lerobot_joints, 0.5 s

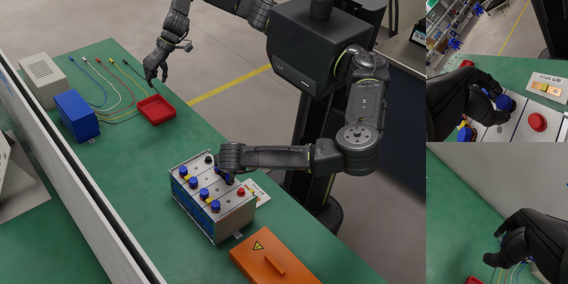R joints 119 77 -117 129 -114 65 -123, 466 -286 268, 0 0 -100, 100 1 0, 21, tips 13 16 105, 13 62 105, 5 36 62, -8 34 56, -18 33 50. L joints 91 40 -106 93 127 -64 -81, 462 104 159, 1 1 -100, 49 87 2, 32, tips 13 -17 104, 20 -62 106, 5 -61 106, -9 -34 55, -18 -33 50. Torso joints 710. Base. Camera 959 684 1055, -42 -57 -71, -80 60 0
{"right_j1.pos": 119.4, "right_j2.pos": 77.3, "right_j3.pos": -116.7, "right_j4.pos": 129.1, "right_j5.pos": -114.3, "right_j6.pos": 65.2, "right_j7.pos": -122.9, "right_grip.pos": 25, "right_thumb_x.pos": 12.6, "right_thumb_y.pos": 15.9, "right_thumb_z.pos": 104.6, "right_index_x.pos": 12.6, "right_index_y.pos": 62.0, "right_index_z.pos": 105.3, "right_middle_x.pos": 4.9, "right_middle_y.pos": 36.2, "right_middle_z.pos": 62.4, "right_ring_x.pos": -8.5, "right_ring_y.pos": 33.9, "right_ring_z.pos": 56.0, "right_little_x.pos": -18.2, "right_little_y.pos": 32.7, "right_little_z.pos": 50.2, "left_j1.pos": 91.1, "left_j2.pos": 39.8, "left_j3.pos": -106.3, "left_j4.pos": 92.7, "left_j5.pos": 127.2, "left_j6.pos": -63.7, "left_j7.pos": -80.5, "left_grip.pos": 39, "left_thumb_x.pos": 12.5, "left_thumb_y.pos": -17.1, "left_thumb_z.pos": 104.3, "left_index_x.pos": 19.8, "left_index_y.pos": -61.6, "left_index_z.pos": 105.8, "left_middle_x.pos": 5.4, "left_middle_y.pos": -61.5, "left_middle_z.pos": 105.6, "left_ring_x.pos": -8.6, "left_ring_y.pos": -33.9, "left_ring_z.pos": 55.3, "left_little_x.pos": -18.4, "left_little_y.pos": -33.1, "left_little_z.pos": 50.1, "t1.pos": 710.1, "forward.pos": 0.0, "left.pos": 0.0, "turn_left.pos": 0.0}

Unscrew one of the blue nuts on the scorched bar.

{"right_j1.pos": 119.2, "right_j2.pos": 77.3, "right_j3.pos": -116.4, "right_j4.pos": 129.3, "right_j5.pos": -114.4, "right_j6.pos": 65.3, "right_j7.pos": -122.8, "right_grip.pos": 25, "right_thumb_x.pos": 12.5, "right_thumb_y.pos": 16.1, "right_thumb_z.pos": 104.6, "right_index_x.pos": 13.1, "right_index_y.pos": 62.1, "right_index_z.pos": 105.6, "right_middle_x.pos": 4.9, "right_middle_y.pos": 36.2, "right_middle_z.pos": 61.9, "right_ring_x.pos": -8.6, "right_ring_y.pos": 34.0, "right_ring_z.pos": 56.3, "right_little_x.pos": -18.0, "right_little_y.pos": 32.7, "right_little_z.pos": 50.3, "left_j1.pos": 100.9, "left_j2.pos": 21.4, "left_j3.pos": -125.2, "left_j4.pos": 78.4, "left_j5.pos": 141.7, "left_j6.pos": -80.9, "left_j7.pos": -125.1, "left_grip.pos": 40, "left_thumb_x.pos": 12.6, "left_thumb_y.pos": -16.8, "left_thumb_z.pos": 104.3, "left_index_x.pos": 19.7, "left_index_y.pos": -61.1, "left_index_z.pos": 105.8, "left_middle_x.pos": 5.4, "left_middle_y.pos": -61.5, "left_middle_z.pos": 105.6, "left_ring_x.pos": -8.7, "left_ring_y.pos": -33.9, "left_ring_z.pos": 54.4, "left_little_x.pos": -18.1, "left_little_y.pos": -33.1, "left_little_z.pos": 49.8, "t1.pos": 710.6, "forward.pos": -0.1, "left.pos": 0.1, "turn_left.pos": 0.0}
